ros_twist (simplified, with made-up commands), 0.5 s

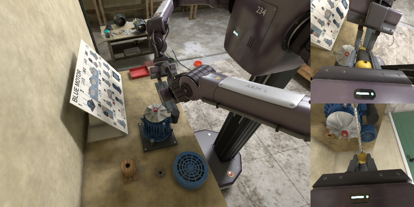R 416 -7 316, -1 71 -71, -100 0 0, 26. L 415 13 338, 0 -68 -73, -98 -14 14, 37. Base. Camera 570 475 821, -13 -65 -75, -97 23 -3

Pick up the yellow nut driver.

right_twist: {linear: {x: 0.000, y: 0.000, z: 0.000}, angular: {x: 0.00, y: 0.00, z: 0.00}}
right_gripper: {position: 0.000}
left_twist: {linear: {x: 0.000, y: -0.001, z: -0.001}, angular: {x: 0.01, y: 0.00, z: 0.00}}
left_gripper: {position: 0.000}
cmd_vel: {linear: {x: 0.000, y: 0.000}, angular: {z: 0.000}}
